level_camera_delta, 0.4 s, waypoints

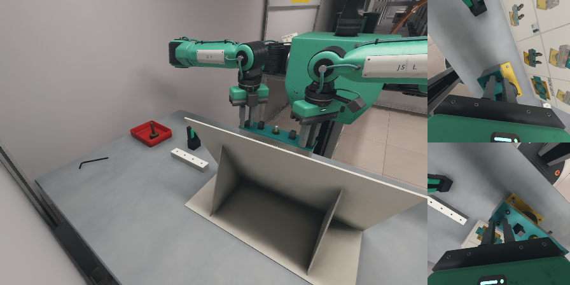R 101 322 604, 0 100 1, 98 0 18, 18. L 256 322 485, 0 100 0, -95 0 -32, 18. Base. Camera 474, -1 55 83, 100 2 0

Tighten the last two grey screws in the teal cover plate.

R499499500500487500482 L501499500500487500482 B500500500
